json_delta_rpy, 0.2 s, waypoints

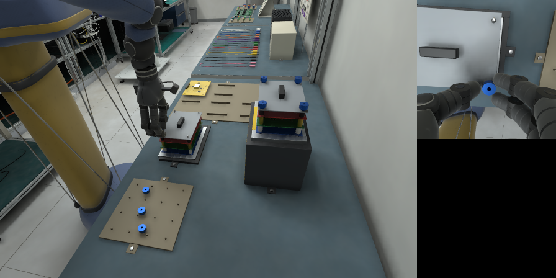R 441 -404 110, 0 1 -100, -30 -95 0, 16, tips 0 -20 176, 15 19 178, -15 18 178. Base. Camera 570 -1029 538, 3 78 -62, 99 -10 -7

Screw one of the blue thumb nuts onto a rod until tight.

{"arm": {"position": {"x": -1.9, "y": 0.0, "z": -1.4}, "rotation": {"roll": 0.1, "pitch": 0.0, "yaw": 23.5}, "thumb": {"thumb_x": 0.0, "thumb_y": 0.6, "thumb_z": 0.4}, "index": {"index_x": 0.0, "index_y": 0.3, "index_z": -0.1}, "middle": {"middle_x": 0.0, "middle_y": 0.1, "middle_z": -0.1}}, "base": {"forward": 0.1, "left": 0.0, "turn_left": 0.0}}
